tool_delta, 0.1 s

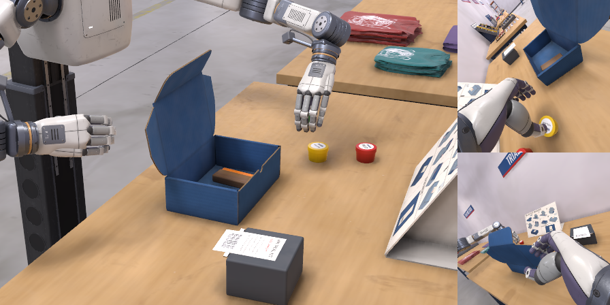R -258 550 1355, 39 35 85, 92 -24 -33, 32, tips 15 24 124, 21 70 125, 4 70 126, -12 70 122, -27 72 109. L 187 659 1670, 0 100 0, 41 0 91, 70, tips 15 -4 124, 21 -89 125, 4 -89 125, -12 -90 122, -27 -88 109. Base. Camera 1571, 0 41 91, 100 0 0

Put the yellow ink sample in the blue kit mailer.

R500500500500500500499t500499500i500500500m500500500r500500500l500500500 L486521506500499499501t500501500i500499500r500500500l499496499 B500500500
